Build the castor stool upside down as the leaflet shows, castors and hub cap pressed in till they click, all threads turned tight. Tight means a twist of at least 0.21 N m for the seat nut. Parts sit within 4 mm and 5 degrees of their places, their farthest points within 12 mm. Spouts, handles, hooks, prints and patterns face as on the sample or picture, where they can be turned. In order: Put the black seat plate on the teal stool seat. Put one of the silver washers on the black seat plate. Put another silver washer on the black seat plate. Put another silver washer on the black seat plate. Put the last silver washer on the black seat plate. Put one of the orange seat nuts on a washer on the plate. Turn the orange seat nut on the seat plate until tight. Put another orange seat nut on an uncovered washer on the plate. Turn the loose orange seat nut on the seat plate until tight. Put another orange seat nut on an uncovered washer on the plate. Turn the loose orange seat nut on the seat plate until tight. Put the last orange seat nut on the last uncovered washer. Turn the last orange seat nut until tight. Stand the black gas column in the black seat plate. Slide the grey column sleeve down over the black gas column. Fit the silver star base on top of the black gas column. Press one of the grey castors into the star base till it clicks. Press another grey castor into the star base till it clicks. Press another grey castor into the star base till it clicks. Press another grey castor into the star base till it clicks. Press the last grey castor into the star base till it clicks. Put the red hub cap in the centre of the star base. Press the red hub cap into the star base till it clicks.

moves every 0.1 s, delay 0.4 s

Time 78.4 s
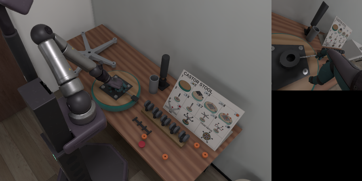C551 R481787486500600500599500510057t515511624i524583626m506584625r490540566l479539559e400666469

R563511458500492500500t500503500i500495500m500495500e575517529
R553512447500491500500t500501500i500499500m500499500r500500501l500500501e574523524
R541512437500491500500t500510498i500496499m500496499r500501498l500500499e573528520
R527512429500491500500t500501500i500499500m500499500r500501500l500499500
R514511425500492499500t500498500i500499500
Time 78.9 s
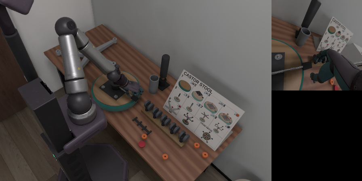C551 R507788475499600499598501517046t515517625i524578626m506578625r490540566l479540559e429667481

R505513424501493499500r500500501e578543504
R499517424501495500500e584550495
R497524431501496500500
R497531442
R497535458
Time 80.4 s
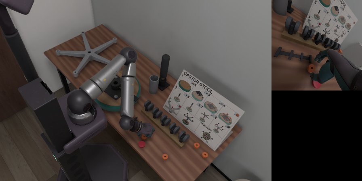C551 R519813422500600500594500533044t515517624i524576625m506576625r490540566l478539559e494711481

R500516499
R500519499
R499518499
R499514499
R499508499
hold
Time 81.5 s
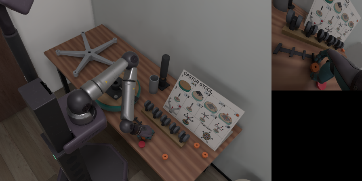C551 R519820422501600501594499534043t515517624i523575625m506576625r490540566l478539559e497717479

R499482500i500499500
R500485499
R500491500
R500495499
hold
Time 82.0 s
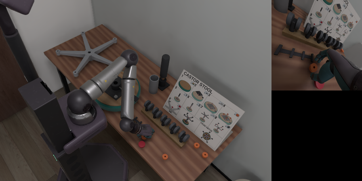C551 R519816422500600500594500534044t515517624i524577626m506576625r490540566l478539559e495713480

hold
hold
R500500500500506500500
R500500500500513500500
R499501500500523500500e485483509
R499501499500531500500
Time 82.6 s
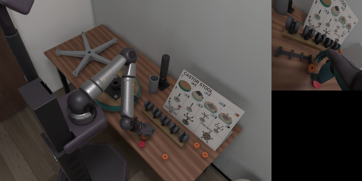C551 R519813422500600500594500534044t515517624i524576626m506576625r490540566l478539559e495711480

R499502499500536500500
R499501499500536500500
R499501500500530500500e479481508
R499501500500522500500
R500501500500512500500
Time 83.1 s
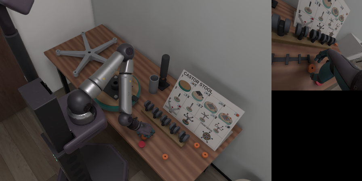C551 R519814422500600500600500501044t515517624i524576626m506576625r490540566l478539559e489703483

hold
hold
hold
R499507499
R499515498
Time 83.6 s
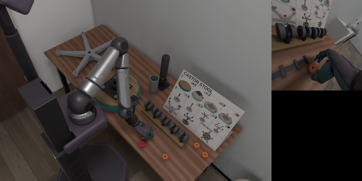C551 R519814423500600500596500471044t515517624i524576626m506576625r490540566l478539559e484698485

R499519498500501500500
R500518499
R500512499
hold
hold
hold
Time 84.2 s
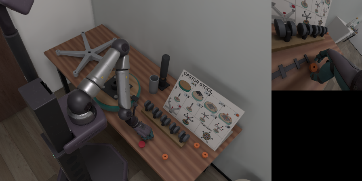C551 R519819422500600500595500470044t515517624i524576626m506576625r490540566l478539559e485704486

R499500500t500505500i500494500m500495500
hold
Ri500494500m500495500
R500500499t500504500i500494500m500495500
Rt500504500i500494500m500495500
Rt500504500i500494500m500495500
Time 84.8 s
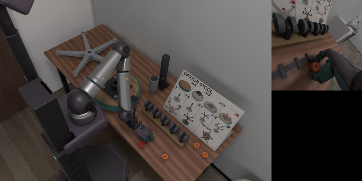C551 R519821422500600500595500470039t515519624i524573626m506574625r490540566l478539559e485706486

Rt500499500m500495500
Rt500499500i500499499m500495500
Rt500502500i500497499m501500500
Rt501511498i500495499m500499499r500500499
Rt501517496i499492498m500496498r500500497l501501497
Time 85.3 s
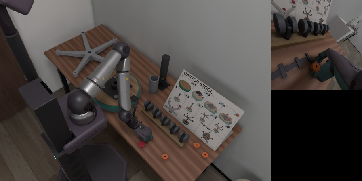C551 R519821422500600500595500470028t515524625i524566626m506567625r490540566l478539559e485706486

Rt501517496i499491498m500494498
Rt501516496i498490497m500492497r500500497
R500496499r500500497l501501498
R500492499t502516496i498490497l501500498
R500486499t502517496r500500497l500500498
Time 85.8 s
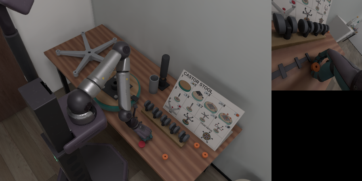C551 R519821422500600500595500470025t515525624i524564626m506566625r490541564l479539557e485706486

R500483499r500500497l500500498
R499483499l500500498e493483499
R499485499t502518495i498490497r500501497l500501498e493486500
Re495491500
R500495499
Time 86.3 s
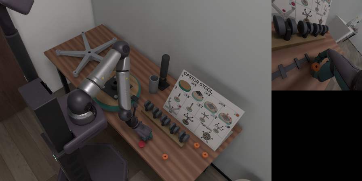C551 R519819422500600500595500470025t515525624i524564626m506565625r490540560l479540554e485701485

Rr500501499l500501499
hold
hold
R500492501500495500500r499501499
R500483504500490500500
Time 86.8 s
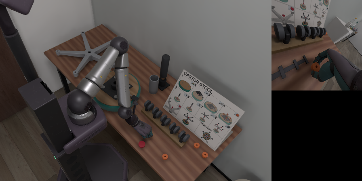C551 R519814422500600500595500470024t515525624i524564626m506565625r490541557l478541552e483697485

R501472513500480500500
R501465526500471500500
R502463544500460500500e474459494
R503465558500451500500e470459493
R503469569501444500500e473463491
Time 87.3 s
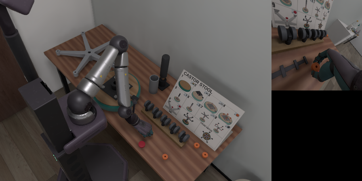C551 R519809424500600500598500480024t515525624i524564626m506565625r490543556l478542551e482692484

R504474574501440500500e479468489
R502477576501436500500e484475490
R500479576501433500500t503518496i498489497e489483492
R495480574501431500500e491490496
R490481571501430500500e493496500
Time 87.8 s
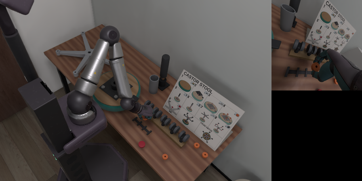C551 R520795448500600499587501549024t515525624i524564626m506565625r490543556l478542551e471676480

R483482567500430500500e492501505
R478482565500430500500e490504508
R471482562500430501500e487507511
R465482560500430501500e484509513
R458482557500431501500e480510515
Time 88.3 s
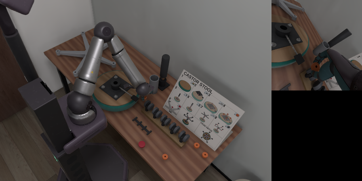C551 R516786483501600499494501600024t516525625i524564626m506565625r490543556l478542551e466671479

R453482554500431501500
R447483553500432501500
R443486551500434501500
R441493550500437501500
R441503548500440501500
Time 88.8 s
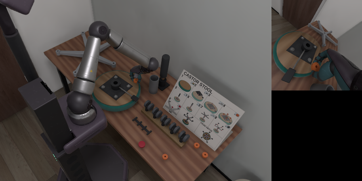C551 R501779506501600500416501554024t516525625i524564626m506565625r490543556l478542551e458674484

R449520542500446500500
R460534533501452500500
R474540521501461500500
R486539511500470501500
R494531504500481500500
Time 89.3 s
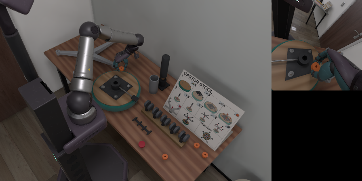C551 R476778527500600500407500464024t516525625i524564626m506565625r490543556l478542551e444682492

R498523500
R499513499
hold
hold
hold
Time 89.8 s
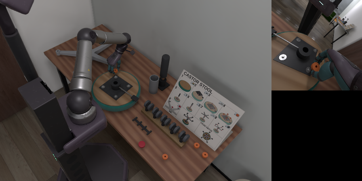C551 R469794533500600500429500429024t516525625i524564626m506565625r490543556l478542551e440695498

Rt501518495
hold
R501502498
R501508498
R501513498
R500515499
